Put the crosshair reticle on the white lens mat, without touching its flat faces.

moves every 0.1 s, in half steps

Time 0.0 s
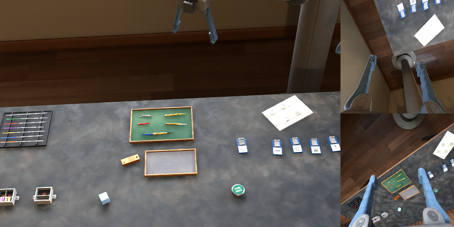C549 R504779573500600500590500455124e584738576 L636789550500600500410500544124e717737570

hold
Re496514499
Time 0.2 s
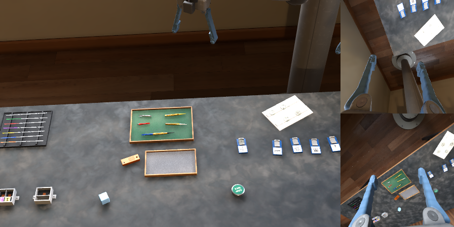C549 R504779573500600500590500455124e584738576 L636789550500600500410500544124e717737570

Re489534499
Re482550497
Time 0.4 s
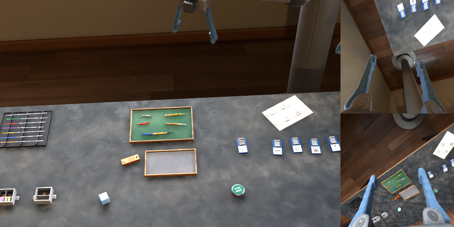C549 R504779573500600500590500455124e583740576 L636789550500600500410500544124e717737570

Re479554499
Re477552501
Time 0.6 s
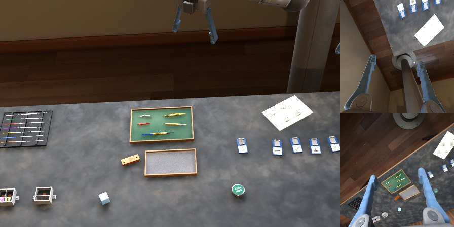C549 R504779573500600500590500456124e582744576 L636789550500600500410500544124e717737570

R503504495500498500460
R508508485499494503460
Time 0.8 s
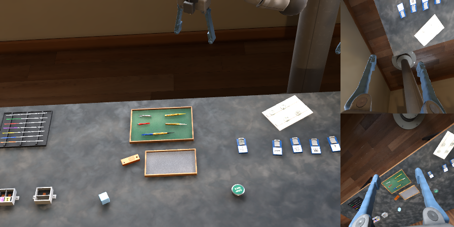C549 R504779573500600500590500456095e580748576 L636789550500600500410500544124e717737570

R523516467500484506468e531524505
R538526443500472513500e556538511
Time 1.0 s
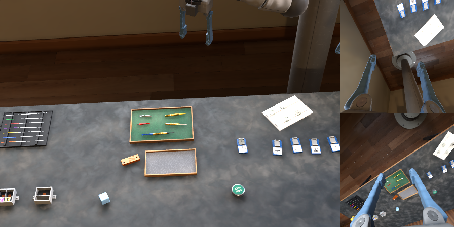C549 R506780570498600500592502460076e582750576 L636789550500600500410500544124e717737570

R552538422502460518500e571560519
R564546405502448525500
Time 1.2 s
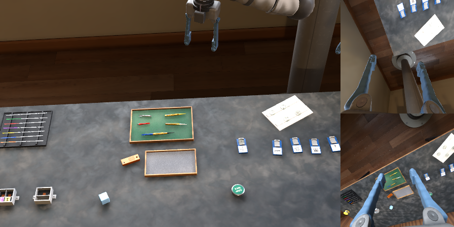C549 R510783564492600500595507470076e587754577 L636789550500600500410500544124e716737570

R568552398505440528500
R570556393507436529500e552618544
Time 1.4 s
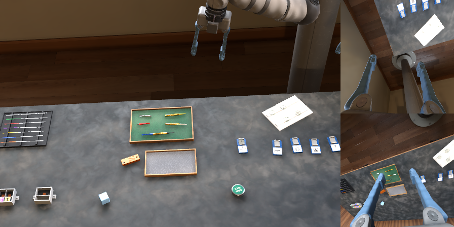C549 R515787556484599500598515487076e593762580 L636789550500600500410500544124e716737570

R568558393510434530500e527630550
R568560398513432534500e503632554
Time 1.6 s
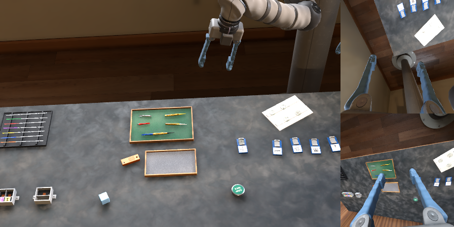C549 R521791547476597499597524505076e596771583 L636789550500600500410500544124e716737570

R565560403518430534500e490620554
R562560406521428533500e480602549
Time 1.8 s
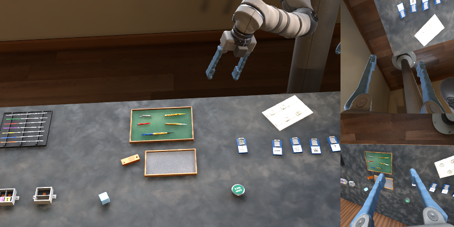C549 R526796539466594499591533525076e596781587 L636789550500600500410500544124e716737570

R557560410524430534500e468586544
R552560415528430533500e464572537
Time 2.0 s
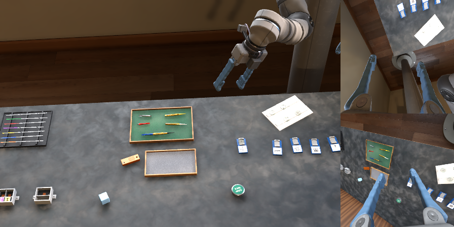C549 R531801532458591498581539544076e594788591 L636789550500600500410500544124e716737570

R548560421530432534500e466558530
R543560425535434535500
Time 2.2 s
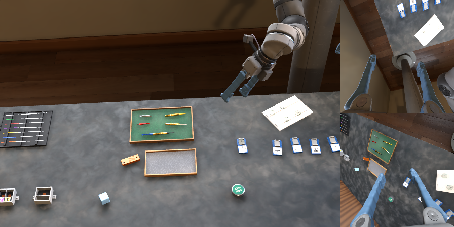C549 R535805526450586498567541562076e591793593 L636789550500600500410500544124e716737570

R538560429537436536500
R533560432540436537500
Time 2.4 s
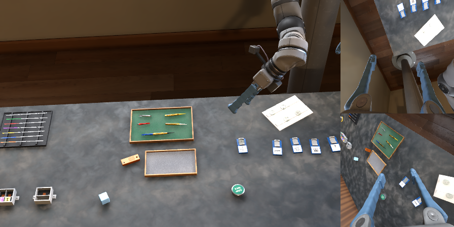C549 R538810520442581497551539576076e589796595 L636789550500600500410500544124e716737570

R528560438542438539500
R523564442546440538500
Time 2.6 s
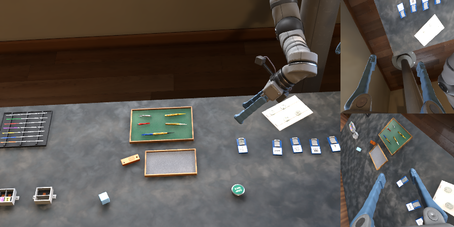C549 R540815515434575496533534588076e588797595 L636789550500600500410500544124e716737570

R519566449548446537500
R513564456547450535500
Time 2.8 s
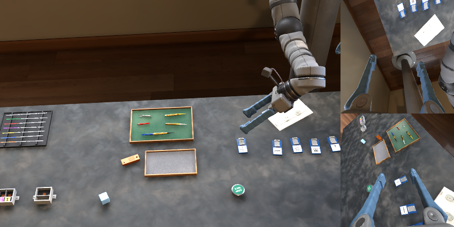C549 R542821511427568496517523596076e587797595 L636789550500600500410500544124e716737570

R505562465542458532500
R498556473536464526500
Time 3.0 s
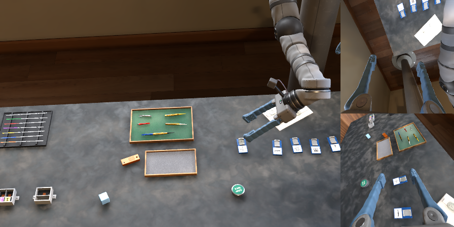C549 R543826509422562495504512599076e587796594 L636789550500600500410500544124e716737570

R494548483528474520500
R492536490521482514500
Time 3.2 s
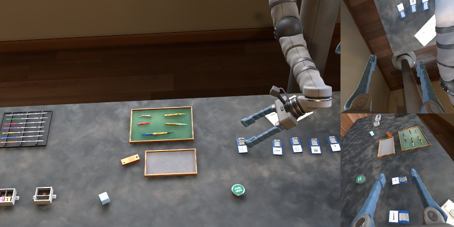C549 R542830507419558495496504600076e586795594 L636789550500600500410500544124e716737570

R494524494513488508500
hold
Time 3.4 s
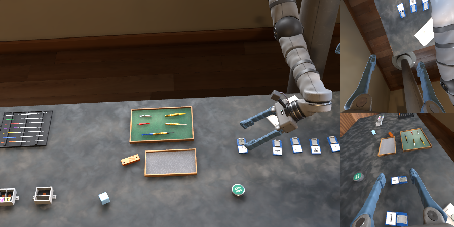C549 R542832507417556494493500600076e586795594 L636789550500600500410500544124e716737570

hold
hold
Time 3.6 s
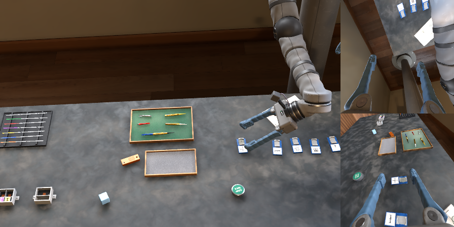C549 R542832507417556494492500600076e586795594 L636789550500600500410500544124e717737570

hold
R498508501
R498518501500502500500
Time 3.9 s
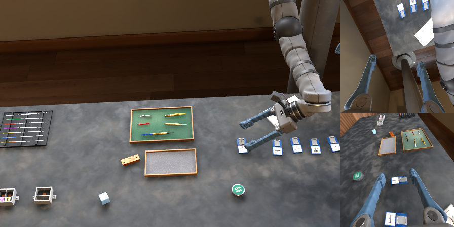C549 R542832507417556494492500600076e586795594 L636789550500600500410500544124e717737570

R496534499500504500500
R493542498
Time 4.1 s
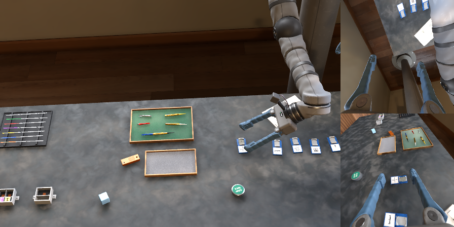C549 R542834507417556494493500600076e586795593 L636789550500600500410500544124e717737570

R491546499500504500500
R492542501
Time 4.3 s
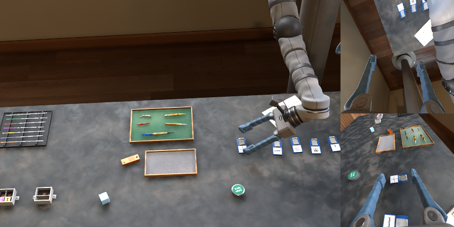C549 R541838507417556495494500600076e585793592 L636789550500600500410500544124e717737570

R494530500
R496522501
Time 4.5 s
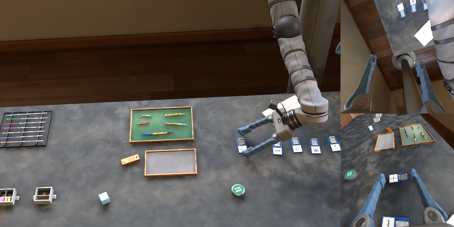C549 R540841507417556496495500600076e585792591 L636789550500600500410500544124e717737570

hold
hold
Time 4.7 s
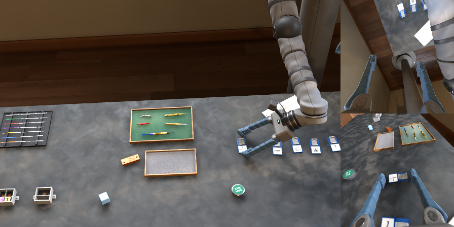C549 R540842507417556496495500600076e585792591 L636789550500600500410500544124e717737570

hold
R500506500500500500490
R500506500500500500490
R500506500500500500490
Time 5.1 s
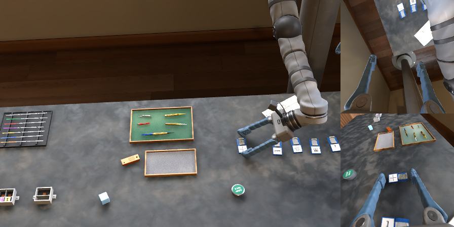C549 R540842507417555496495500600076e585792591 L636789550500600500410500544124e717737570

hold
R498506501499500498490
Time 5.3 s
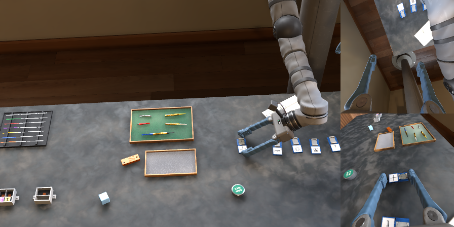C549 R540842506417555496495500600066e585791591 L637789550500600500410500544124e717737570

R498506501499502498490
R498506501499502498490
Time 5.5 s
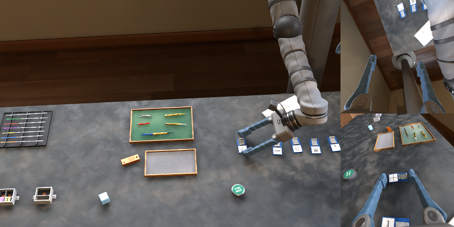C549 R540842506417556496495500600066e585792591 L637789550500600500410500544124e717737570

hold
R498506501500500500500
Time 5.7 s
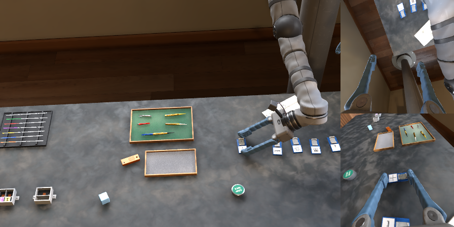C549 R540842507417556496496500600059e585791591 L637789550500600500410500544124e717737570

R498506501500500500495
hold
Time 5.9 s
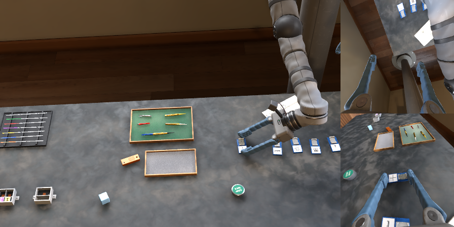C549 R540842506417556496496500600058e585791591 L637789550500600500410500544124e717737570

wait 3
Re490504501
Re481504500
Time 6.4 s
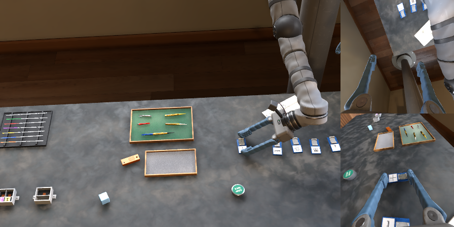C549 R540842506417556496496500600058e585791591 L637789550500600500410500544124e717737570

Re474502498
Re472500497
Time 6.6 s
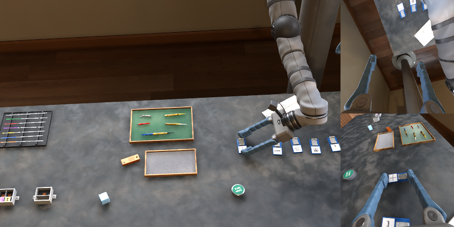C549 R540842506417556496496500600058e583791590 L636789550500600500410500544124e717737570

Re469498495
Re469496495
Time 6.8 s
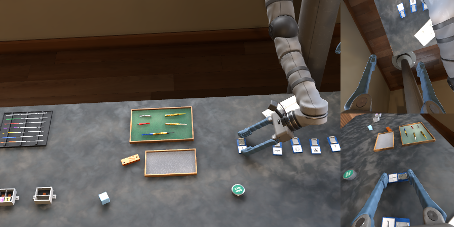C549 R540842506417555496496500600058e581791590 L637789550500600500410500544124e717737570

Re469496495
Re471494495
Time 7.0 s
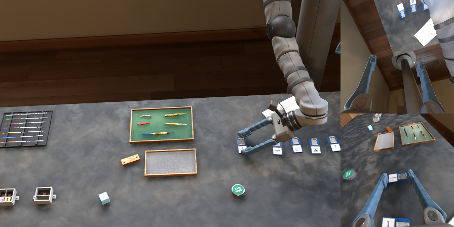C549 R540842506417555496496500600058e578790589 L637789550500600500410500544124e717737570

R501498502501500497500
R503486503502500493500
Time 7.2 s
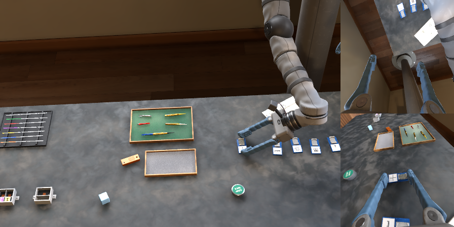C549 R540842506417556496496500600058e576790589 L636789550500600500410500544124e717737570

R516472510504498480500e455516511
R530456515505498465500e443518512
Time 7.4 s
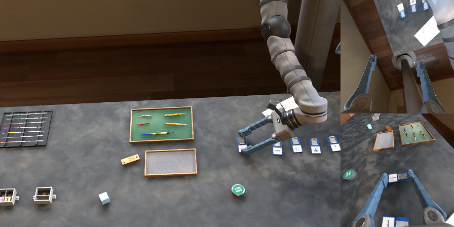C549 R541840507419559496495500600058e574791590 L637789550500600500410500544124e717737570

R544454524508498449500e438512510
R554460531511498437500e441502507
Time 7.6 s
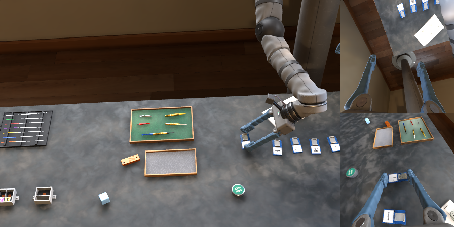C549 R544836509427568497494499600059e568792591 L636789550500600500410500544124e717737570

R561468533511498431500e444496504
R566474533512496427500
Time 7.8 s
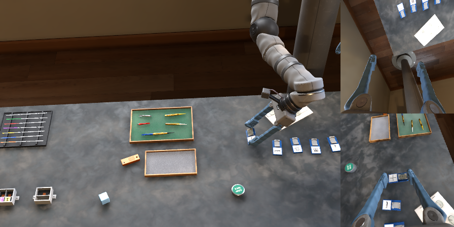C549 R548834511440580498493497600059e564793592 L636789550500600500410500544124e717737570

R568478533511496425500
R568482533511494425500
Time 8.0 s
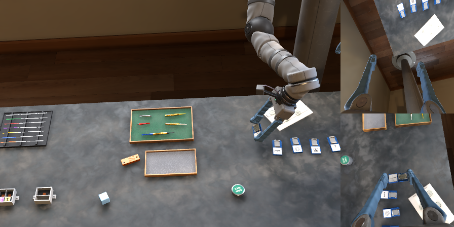C549 R553832514457590500491495600058e560792592 L636789550500600500410500544124e717737570

R568486533511494425500
R568490534509494424500
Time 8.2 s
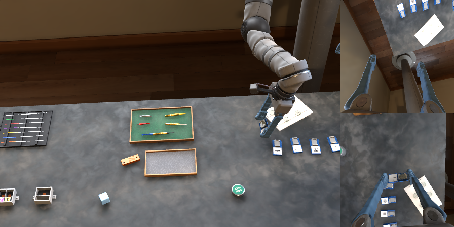C549 R559831516476597502488495599058e557793593 L636789550500600500410500544124e717737570

R568494534509494424500
R568498534509496424500
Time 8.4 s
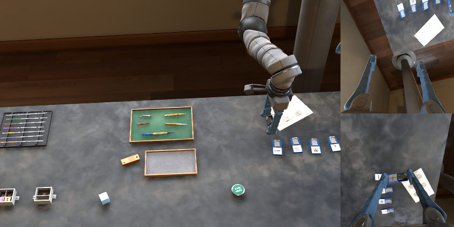C549 R564831519496600504486495599058e555794594 L636789550500600500410500544124e717737570

R565504531508496428500
R560510529505496433500
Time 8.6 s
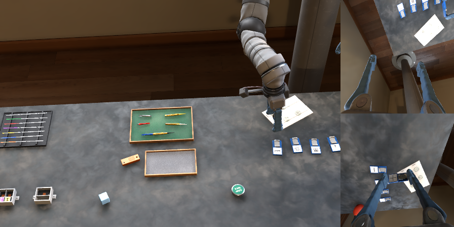C549 R569831522517598507484496599058e554796596 L636789550500600500410500544124e717737570

R550522526504496442500
R541528522503496453500
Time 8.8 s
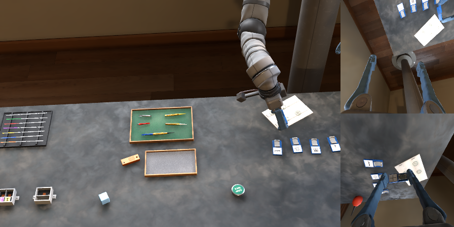C549 R574832524533594508482498598058e555798597 L636789550500600500410500544124e717737570

R530532515501498466500
R518528509
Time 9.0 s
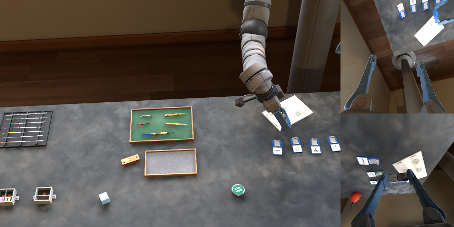C549 R577834526544590509481499598058e557800599 L636789550500600500410500544124e717737570

R508520504
R503512501
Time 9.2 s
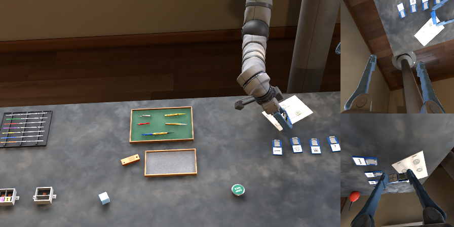C549 R578836526547588509481500598058e559802600 L636789550500600500410500544124e717737570

hold
hold
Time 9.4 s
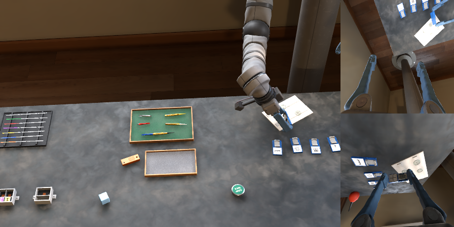C549 R578837526547588509481500598058e559802600 L636789550500600500410500544124e717737570

hold
R500502500503500495500
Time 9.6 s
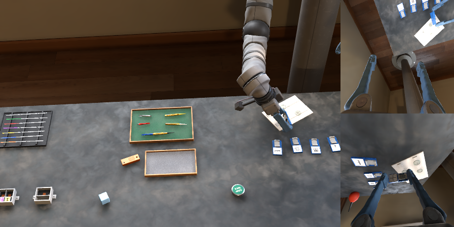C549 R578837526547588509481500598058e559802600 L636789550500600500410500544124e717737570

R500506500503500489500
R498510501505500482500
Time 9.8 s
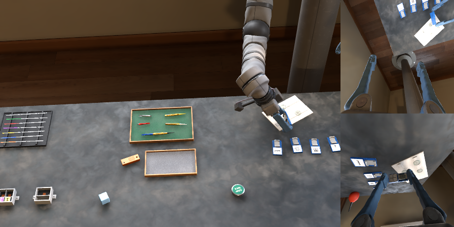C549 R578837526549587510481499598058e559802599 L636789550500600500410500544124e717737570

R496514501505500475500
R496512501504500473500
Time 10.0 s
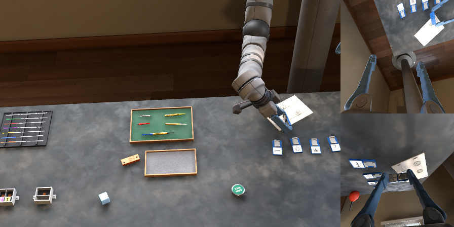C549 R577838526554584511481499598058e559801599 L636789550500600500410500544124e717737570

R498510501504500473500
R498506501503500478500
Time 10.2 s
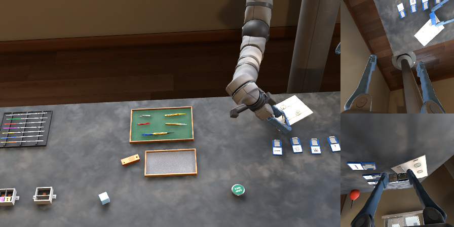C549 R577839526560579512481499598058e559800598 L636789550500600500410500544124e717737570

R500504500504500480500
R498502501503500484500
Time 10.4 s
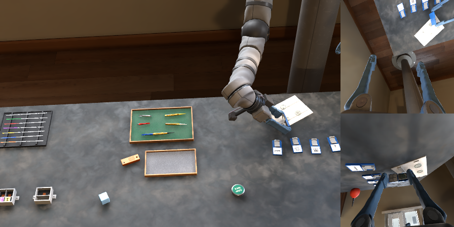C549 R577840526565575513480500598058e558799598 L636789550500600500410500544124e717737570

R500500500503500489500
hold
